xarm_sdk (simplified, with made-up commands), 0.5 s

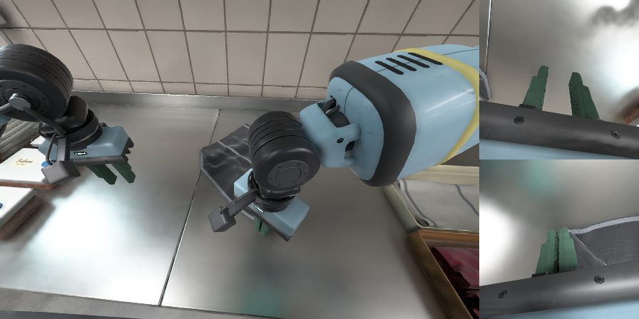R 353 -34 59, 0 0 -100, 64 77 0, 3. L 426 272 109, 9 2 -100, -15 99 0, 29. Base. Head 3 46. Camera 204 4 405, 70 3 -72, 5 -100 0
right.set_servo_cartesian([353.3, -34.5, 58.9, -179.9, -0.1, 140.1])
right.set_gripper_position(22)
left.set_servo_cartesian([425.7, 272.2, 109.1, 179.9, 5.4, -171.1])
left.set_gripper_position(223)
base.move(0.0, 0.0, 0.0)
head.move(2.9, 45.7)

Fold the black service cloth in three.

right.set_servo_cartesian([337.7, 30.4, 48.2, -180.0, -0.4, 130.5])
right.set_gripper_position(42)
left.set_servo_cartesian([425.6, 272.1, 109.0, 180.0, 5.4, -171.1])
